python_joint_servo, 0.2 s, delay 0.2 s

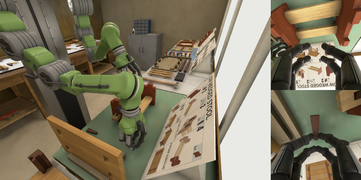R joints -6 27 13 58 138 116 76, 611 -154 54, 5 -4 -100, 33 94 -2, 7, tips 18 -11 146, 18 12 146, -18 5 145, -18 -5 145. L joints -23 -21 52 94 129 122 57, 499 62 199, 47 -3 -88, 17 98 5, 25, tips 18 20 147, 18 -21 146, -18 -21 146, -18 21 146. Torso joints 771. Base. Camera 774 -409 485, -43 74 -52, 88 48 -4
right.servo_j([-0.106, 0.466, 0.229, 1.009, 2.414, 2.030, 1.332])
right.gripper.move(0.007)
right.move_thumb(0.018, -0.011, 0.146)
right.move_index(0.018, 0.012, 0.146)
right.move_middle(-0.018, 0.005, 0.145)
right.move_ring(-0.018, -0.005, 0.145)
left.servo_j([-0.404, -0.373, 0.914, 1.646, 2.246, 2.133, 0.996])
left.gripper.move(0.025)
left.move_thumb(0.018, 0.020, 0.147)
left.move_index(0.018, -0.021, 0.146)
left.move_middle(-0.018, -0.021, 0.146)
left.move_ring(-0.018, 0.021, 0.146)
torso.move(0.771)
base.move(0.000, 0.000, 0.000)

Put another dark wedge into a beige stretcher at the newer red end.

right.servo_j([-0.087, 0.450, 0.366, 0.898, 2.159, 2.497, 1.130])
right.gripper.move(0.000)
right.move_thumb(0.018, 0.005, 0.138)
right.move_index(0.018, -0.013, 0.134)
right.move_middle(-0.018, -0.016, 0.133)
right.move_ring(-0.018, 0.016, 0.133)
left.servo_j([-0.568, -0.433, 0.894, 1.713, 2.201, 2.005, 0.915])
left.gripper.move(0.026)
left.move_thumb(0.018, 0.021, 0.147)
left.move_middle(-0.018, -0.020, 0.146)
left.move_ring(-0.018, 0.021, 0.147)
